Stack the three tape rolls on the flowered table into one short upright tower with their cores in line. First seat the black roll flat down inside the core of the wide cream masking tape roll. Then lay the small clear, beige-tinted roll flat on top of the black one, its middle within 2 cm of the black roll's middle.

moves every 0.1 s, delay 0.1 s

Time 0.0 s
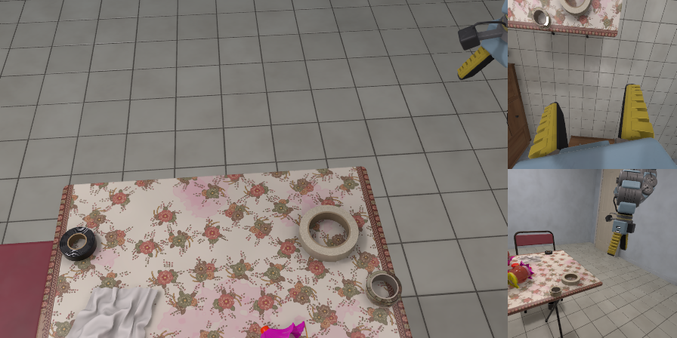C552 R595648407499600498458502591092e550587442

hold
R499502500
R500507500e500507501
R500513500e500514499
R499519501e500518501
R500523499e500521501
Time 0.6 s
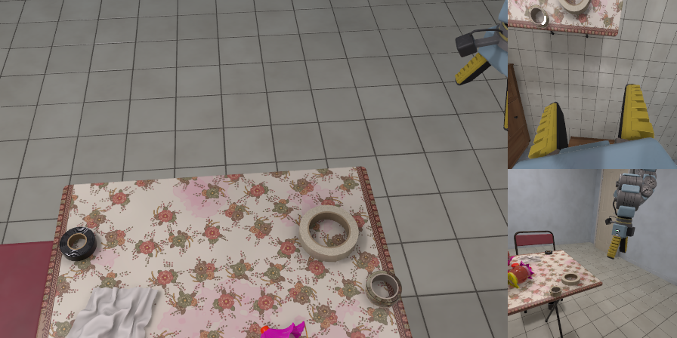C552 R595654407499600498458502591092e550592442

R500524502e501523500
R499521499e499522500
R500522499e500523500
R500523500e500523500
R500519500e500520500
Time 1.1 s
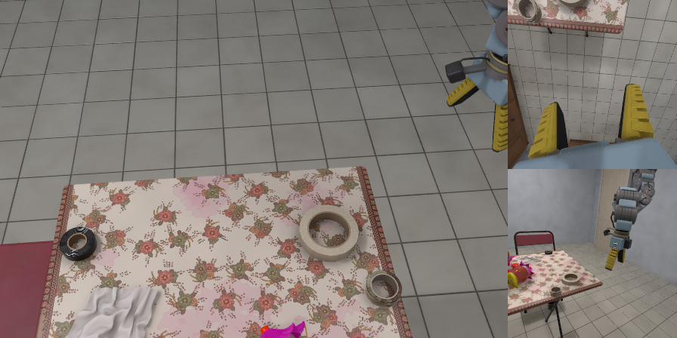C552 R595667407499600498458501591092e550605442

R500519500e500519500
R501521501e500522500
R500522501e500523500
R499521499e500521500
R500522500e500522500
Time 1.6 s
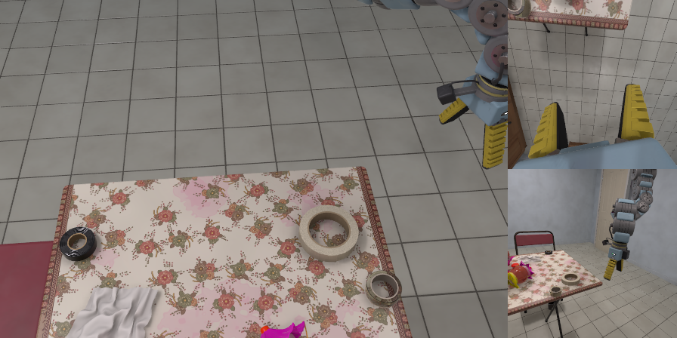C552 R595679407499600498458501591092e550617442

R500521500e500522500
R500516500e499519499
R500509500e500512498
hold
Re501499500
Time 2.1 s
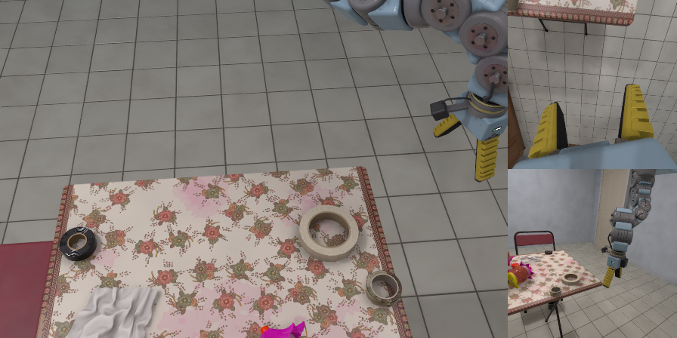C552 R595686407499600498458502591092e550625442

hold
hold
hold
R491502496499499500500
R480503492499499501500
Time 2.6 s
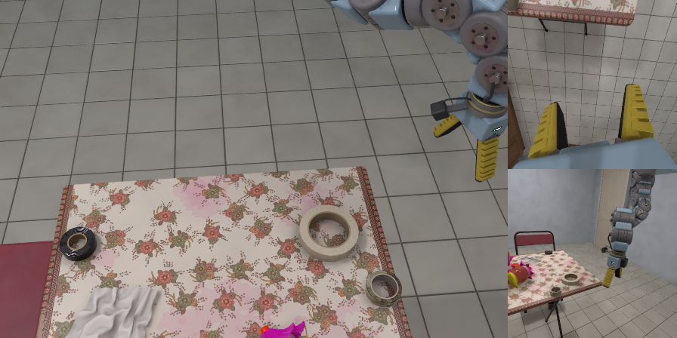C552 R594686406499600497458502591092e548625442

R466505487498498502500
R459505484497497502500
R453506483497496503500
R450506482497496503500
R449506483497497503500
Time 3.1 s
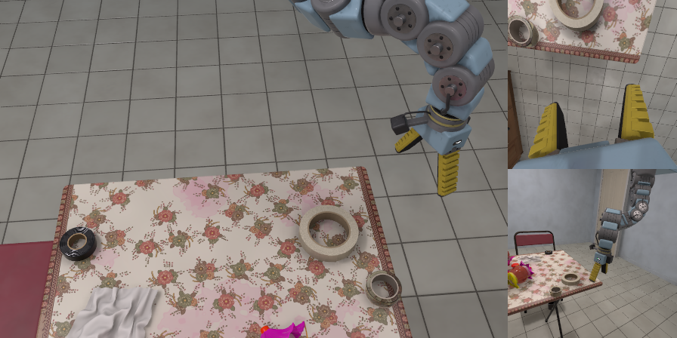C552 R570689398495600492452505588092e530626439

R449505483496497503500
R450505484496497503500
R448506485497497503493
R448505486497496504500
R448504486496496504486
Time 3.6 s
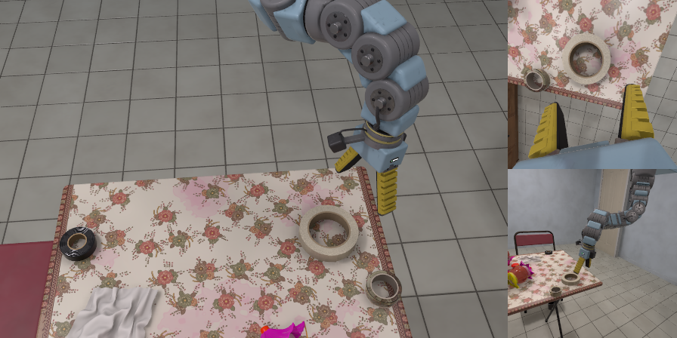C552 R544692390490598486447507584088e513627440

R448504488496497504500e469521510
R447505489496497504493e470524510
R445503486495497503500e468517511
R443505489497497504492e470510510
R447504491497496504500e472508511
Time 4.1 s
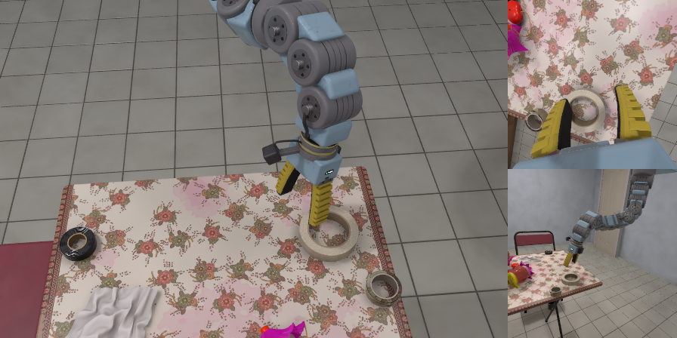C552 R512694383483596478440508580065e492634445

R448503491496497504492e473507512
R447503493496497505500e473504512
R447502493496497505492e475505512
R447502494496497505500e477506511
R448502494496497505492e478507512
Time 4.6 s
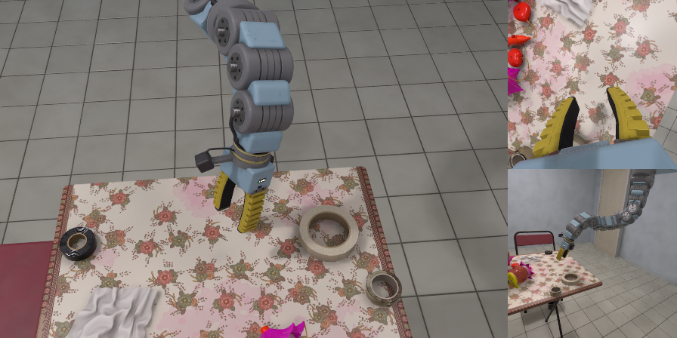C552 R482696379477593471435508575051e477637451

R447501496497497505500e478505512
R446500496496497505491e478503512
R445501496496497506500e480504511
R446502499497497506492e482506511
R447500498497497506500e482504510
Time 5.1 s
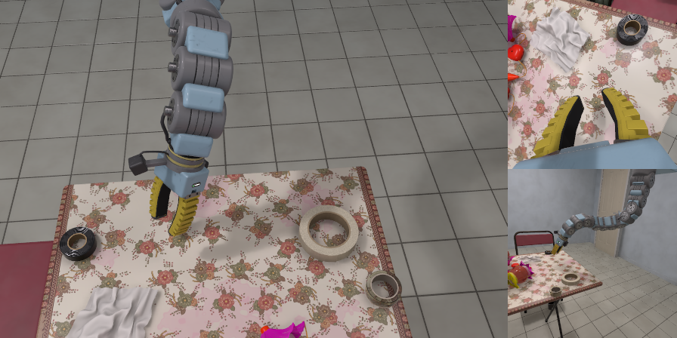C552 R452697377470589465430505571029e466640457

R447500499497497506495
R450500500497498506500
R454499502497498506500e487504508
R467499501497498504500e491506506
R478500502498499503500
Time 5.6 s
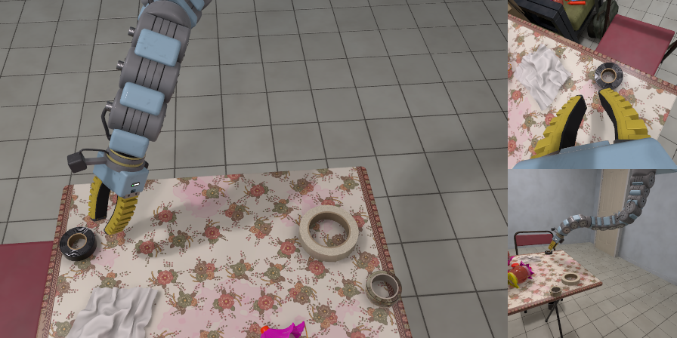C552 R427697377464584459426501567025e458641460

R490501501499500502500
hold
hold
hold
R494504493
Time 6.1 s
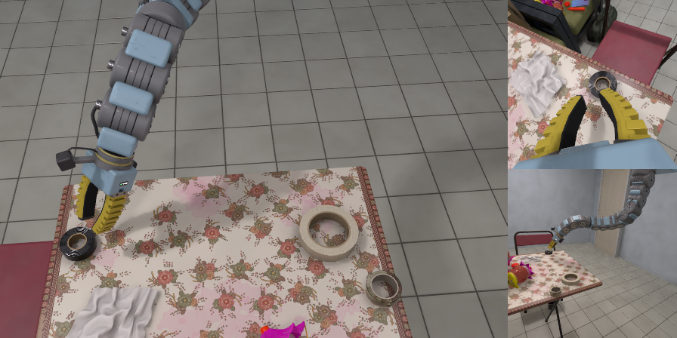C552 R424697377462583459426500567025e457641461

R488509487
R485514482
R485518483
R492518489
R498516496
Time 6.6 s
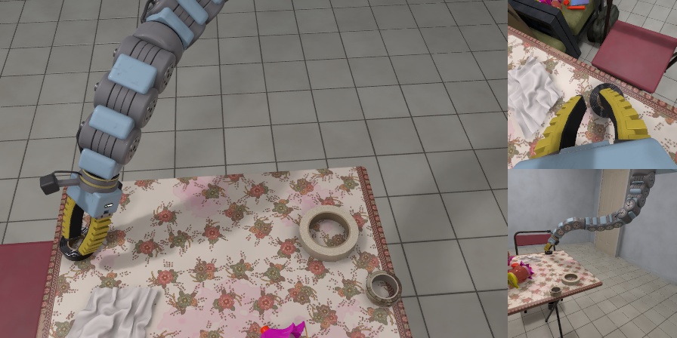C552 R417705369463583459426501567025e462642449

R500515501
R500511500e502509499
R500505499
hold
R501501499500500500474
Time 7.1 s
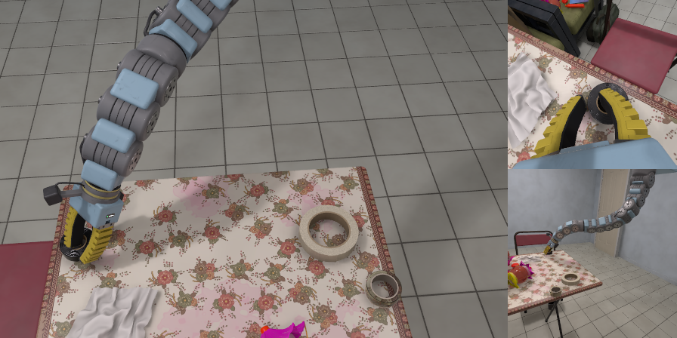C552 R417710369462583459426500567025e463645448

hold
hold
hold
hold
R500502500
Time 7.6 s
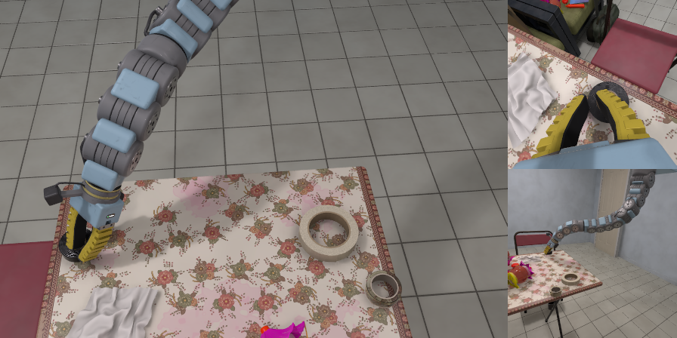C552 R417710369462583459426500567013e464645448

hold
hold
R500493500
R502482500
R508471500500497499500
R519468502500494498500
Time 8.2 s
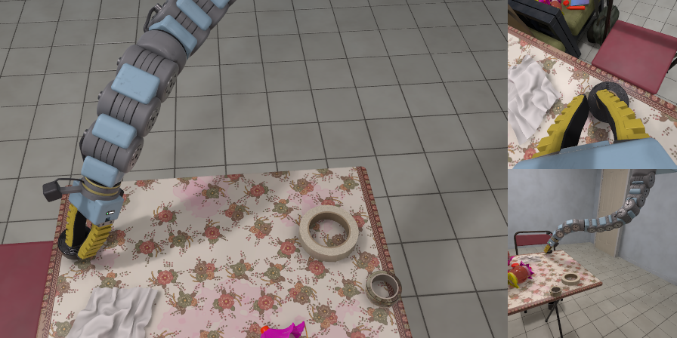C552 R418706369462583459426500567012e462644449

R534478504500491497500
R546489503499490496500
R551498504500489495500
R552500504500487495500
R552499503499486495500
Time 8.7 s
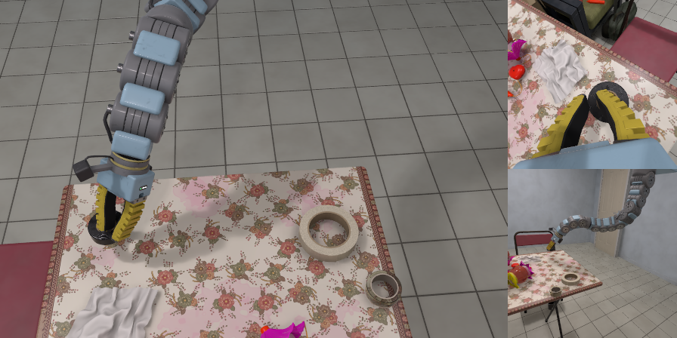C552 R438696371473584452417504555012e461643459

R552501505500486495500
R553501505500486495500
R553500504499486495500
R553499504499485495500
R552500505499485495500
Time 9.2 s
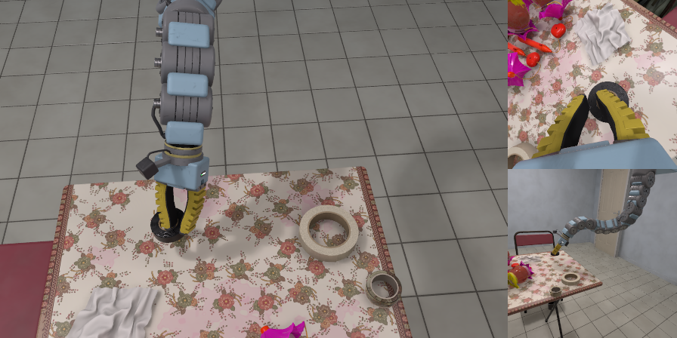C552 R467695373492584446406511532012e465646465

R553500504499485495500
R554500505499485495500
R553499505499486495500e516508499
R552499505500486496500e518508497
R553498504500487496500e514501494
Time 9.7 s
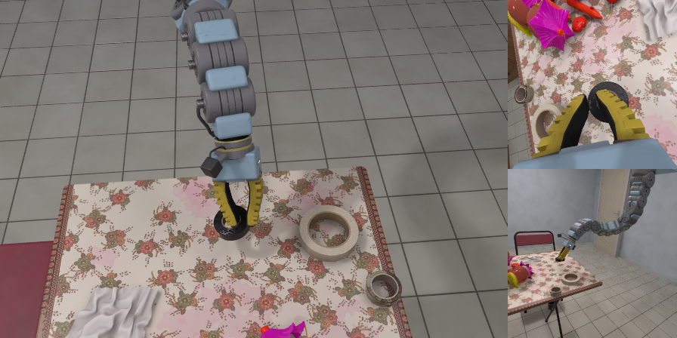C552 R498695377515582445402520503009e474651466

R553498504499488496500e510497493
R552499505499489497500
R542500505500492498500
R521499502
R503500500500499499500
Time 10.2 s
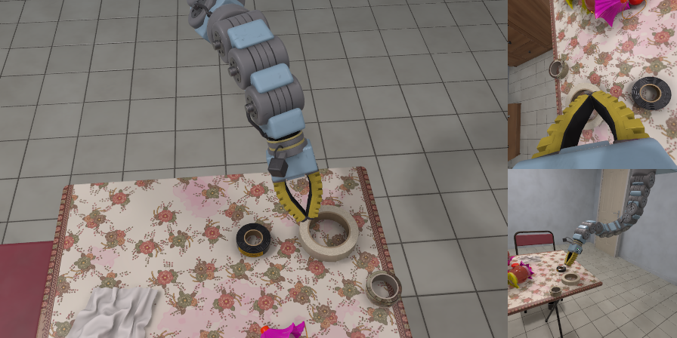C552 R523694379528581448404524485000e480651463

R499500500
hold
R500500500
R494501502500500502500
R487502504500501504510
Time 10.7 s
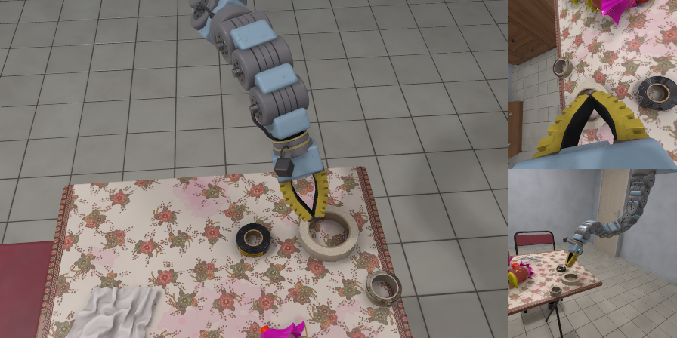C552 R524694379530581449404525484000e481651463

R478505507499502507500
R470506509499502510517
R466507511500502511500
R467507510500502511500
R473506508499501509500e487492508
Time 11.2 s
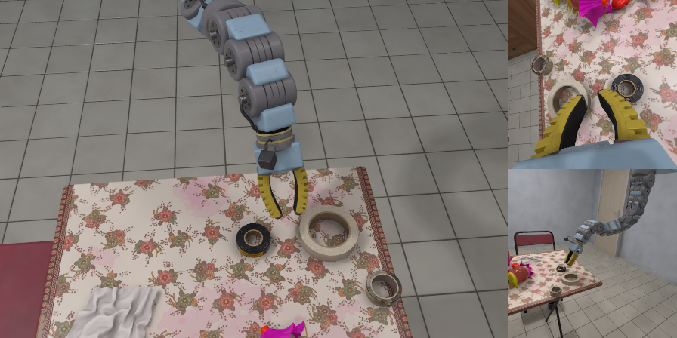C552 R511696383516583447401510487023e475649468

R482503505499501506500
R490501503500501503500
hold
hold
R500501500
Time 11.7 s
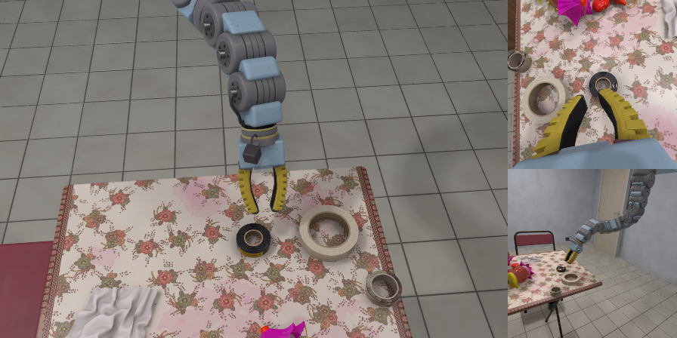C552 R502698385507584446401500488023e471646471

hold
hold
R501504492
R501509484
R503513478
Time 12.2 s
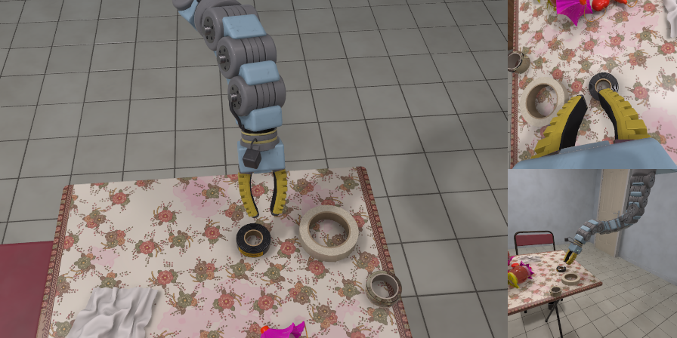C552 R502700382507584446401501488023e472647468

R503517478
R503517486
R502515496
R501513500
R500510499499500501500
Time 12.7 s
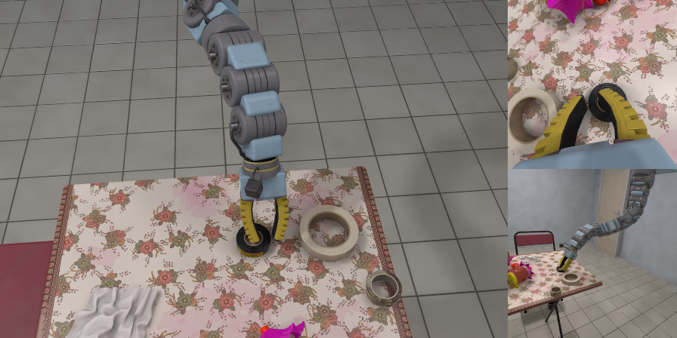C552 R503709376507584446401501488023e477651464

R500505500
hold
R500502501
R500502501501500500477
hold
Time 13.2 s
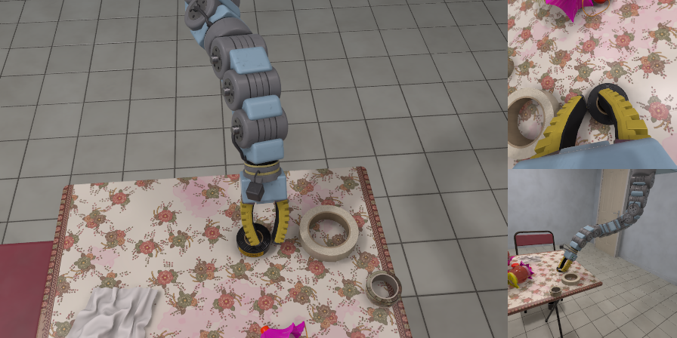C552 R503710376506584446401500488023e478652464

hold
hold
hold
hold
R499494500500500499500
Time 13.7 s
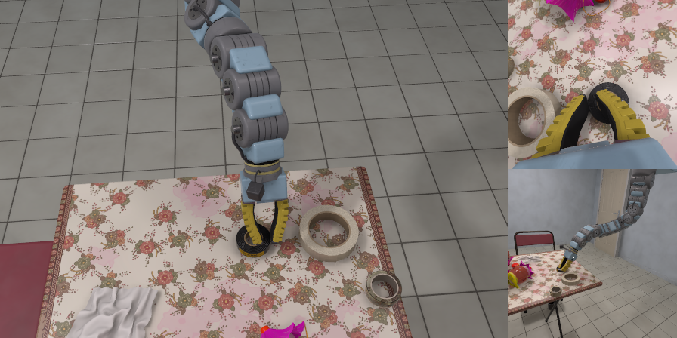C552 R503710376506584446401500488013e477651464

R501485500500500498500
R508473499500499496500
R517466500501498494500
R529473503502498492500
R541484505502497491500
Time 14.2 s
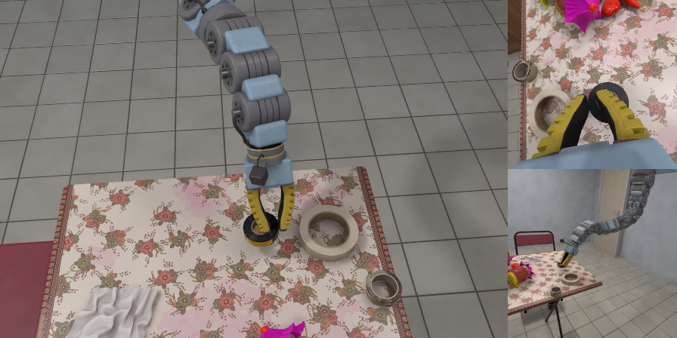C552 R510697377514584447401508486012e476647462

R549491505501496490500
R549495505501497491500
R544499505502498492500
R538503505501498494500
R525507503500498497500
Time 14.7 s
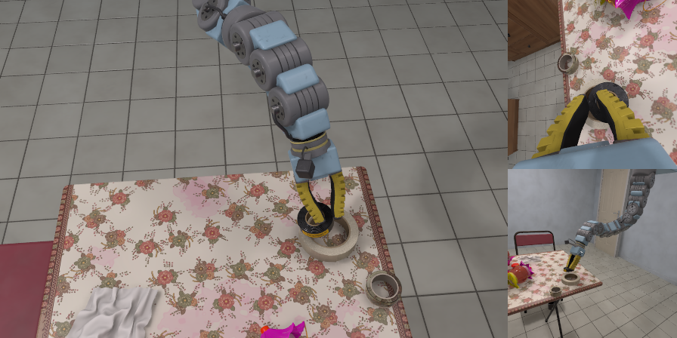C552 R535695379529582450404523482012e486650460

R512510502
R504506501
hold
hold
R500500499
R500501500
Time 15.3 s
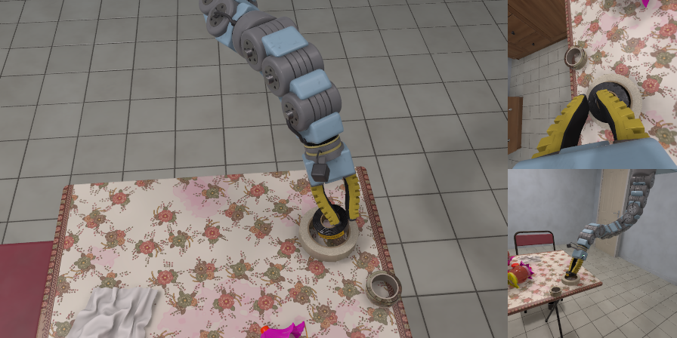C552 R538698380530581451405524481012e488652460

R500506500
R500512499
R500514499
R500513500
R500513501
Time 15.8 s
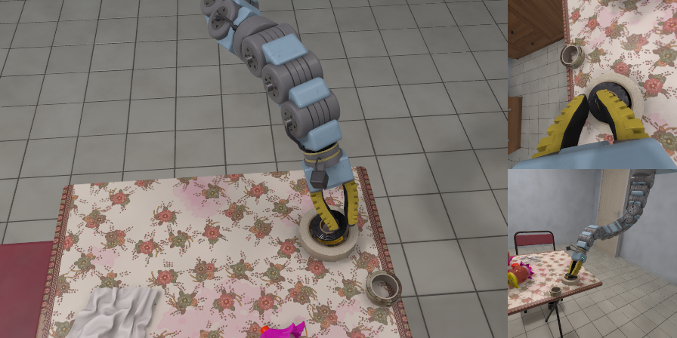C552 R538703379531581451405524481012e489654461

R499512501
R499507501
hold
hold
R500501500501500500512
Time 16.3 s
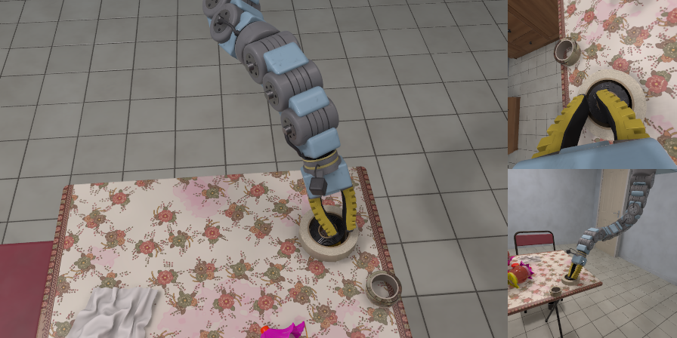C552 R538707380530581450405524481012e490655462

hold
hold
hold
hold
hold
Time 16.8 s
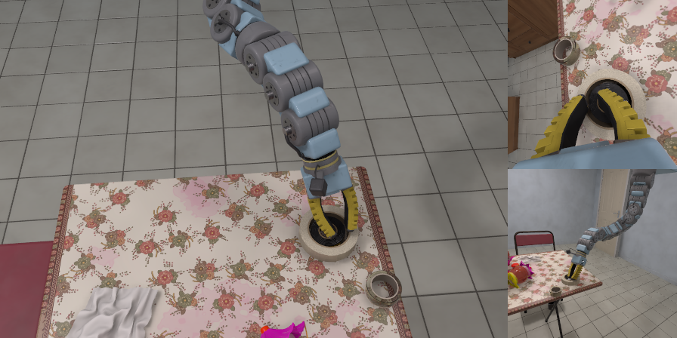C552 R538707380530582451405524481020e490655461

hold
hold
R501490500
R502480498499501501516
R507474487499502504500
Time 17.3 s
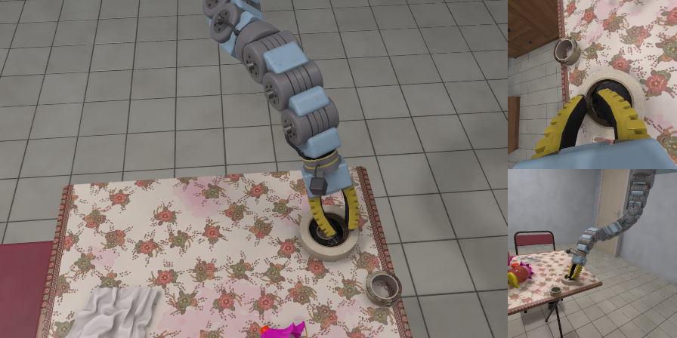C552 R538705380530582451405524481020e490654461

R513474476499503507540
R521482463497503510540
R525495457497504512540
R526500458497505511540
R523500463498504509533
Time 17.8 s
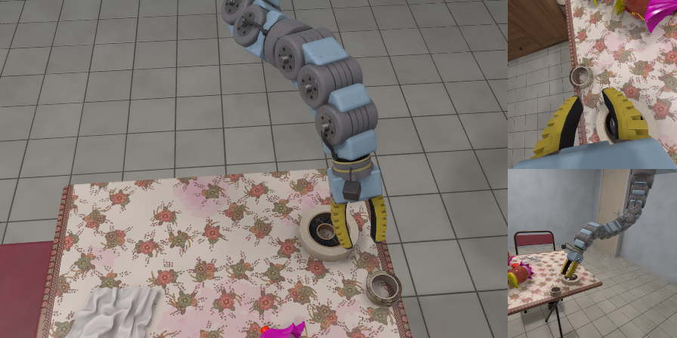C552 R546696365516583447402510485047e505647447

R516503475498502506500
R510505485
R505504494499501502500
hold
hold
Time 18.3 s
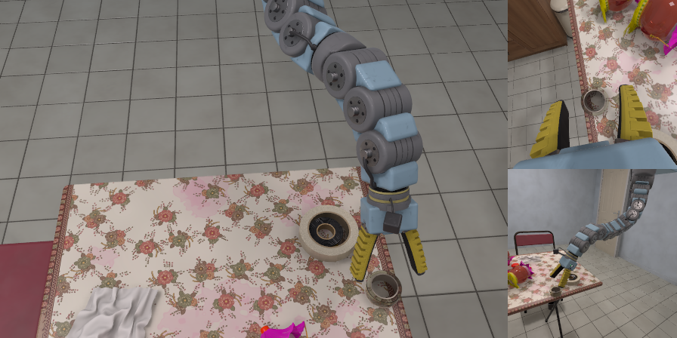C552 R555698352507583444401500489081e523643439

hold
R501508496
R502515493
R502518494
R500519496
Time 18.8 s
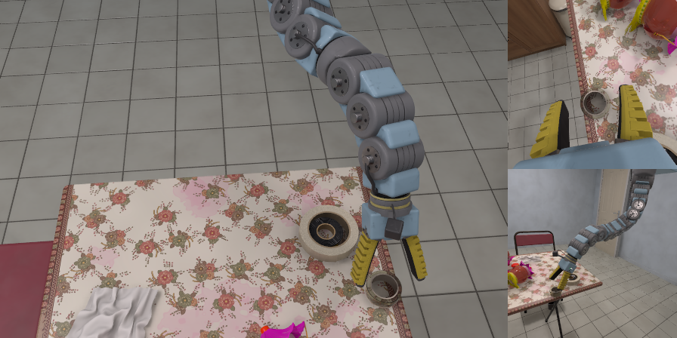C552 R555701350506583445401500489081e526644438

R500517499
R500512500
R500507500
hold
hold
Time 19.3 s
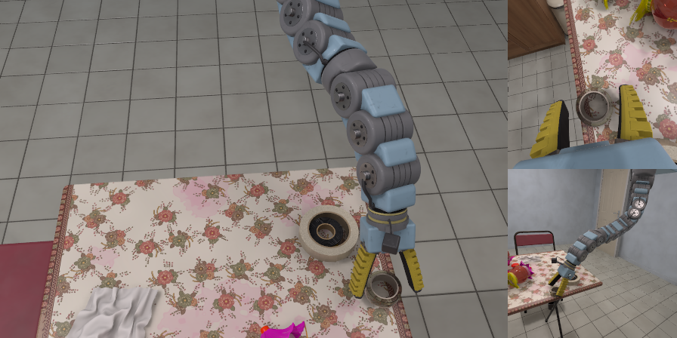C552 R555709349506583444401500489081e529646438

R499500501500500500466
hold
hold
hold
hold
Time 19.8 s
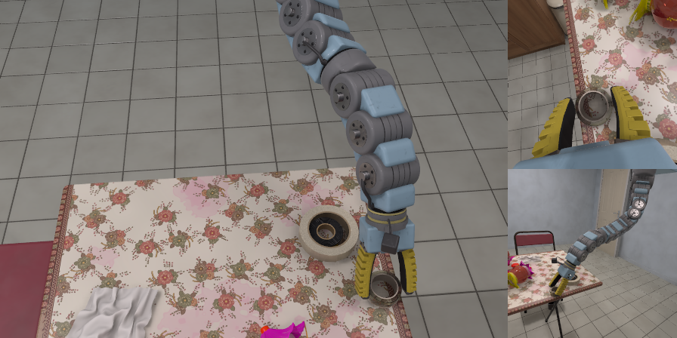C552 R555709350506583444401500489058e529646438

hold
hold
hold
R500492500
R500481501
R496471504500499500500
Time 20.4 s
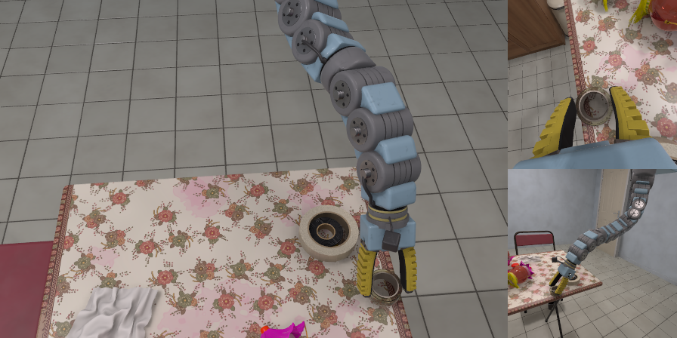C552 R555706350506583444401500489057e528646438

R491466510500498500500
R482475521500497500500
R475490532501497499500
R471498538501497499500
R469501538501496500500
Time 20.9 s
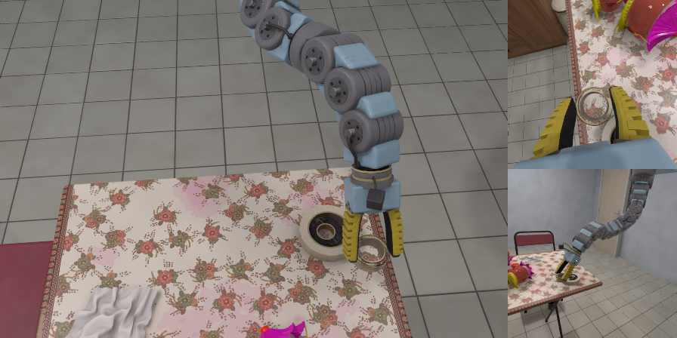C552 R546694362508582444401500485057e512645444

R472504535501496500500
R476506531
R484510521501499499500
R492511510
R496508503
